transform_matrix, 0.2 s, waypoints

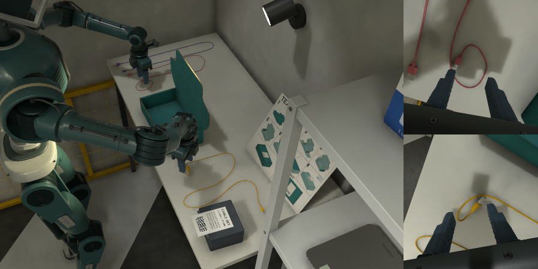R 460 -224 867, 1 0 -100, 75 66 0, 48. L 467 283 867, 0 0 -100, 16 -99 0, 46. Base. Camera 124 -1141 2072, 27 62 -73, 92 -40 0
right matrix: -0.665 0.747 0.008 0.460 0.747 0.665 -0.004 -0.224 -0.008 0.004 -1.000 0.867; gripper: 0.048
left matrix: 0.987 0.159 0.003 0.467 0.159 -0.987 0.004 0.283 0.004 -0.004 -1.000 0.867; gripper: 0.046
base: 0.000 0.000 0.000

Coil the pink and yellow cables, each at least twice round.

right matrix: -0.240 0.971 0.011 0.461 0.971 0.240 0.000 -0.225 -0.003 0.011 -1.000 0.867; gripper: 0.051
left matrix: 0.948 -0.318 0.002 0.467 -0.318 -0.948 0.004 0.283 0.000 -0.004 -1.000 0.867; gripper: 0.051
